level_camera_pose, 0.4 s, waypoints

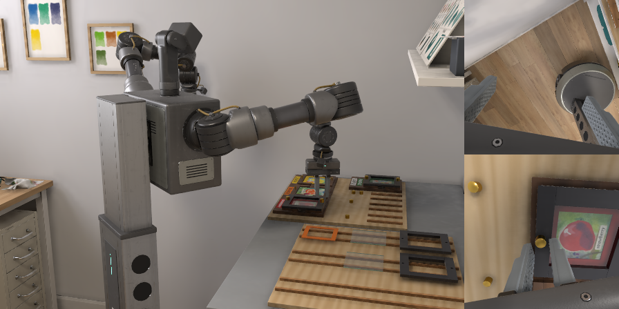R 303 580 1805, 1 100 0, -100 1 0, 21. L -188 420 2326, 0 100 0, 52 0 -85, 110. Base. Camera 650, 0 23 97, 100 1 0
R576645701501600500400501500021 L453605832500600500552500415110 B500500500

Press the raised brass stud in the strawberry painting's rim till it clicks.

R576645700500600500400500500021
